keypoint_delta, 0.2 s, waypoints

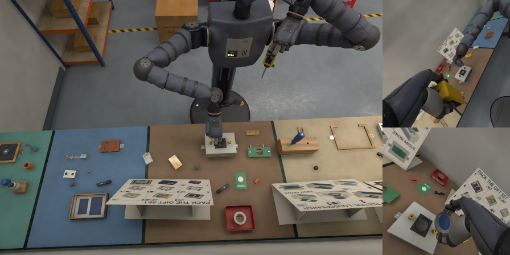R 96 993 418, 0 100 0, 4 0 -100, 51, tips 15 14 124, 24 79 125, 6 80 125, -10 42 56, -22 42 51. L 318 697 669, -4 100 1, 47 1 88, 36, tips 14 -20 124, 24 -70 125, 7 -71 125, -10 -43 56, -22 -42 51. Base. Camera 1961, -2 91 42, 100 3 0

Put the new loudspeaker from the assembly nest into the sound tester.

R529517503500500486499500515t500515498i499492499m500493499r500500500l500500500 L499499500494500488508500513t504464488i498518494m499519492r500500500l500500500 B500500500
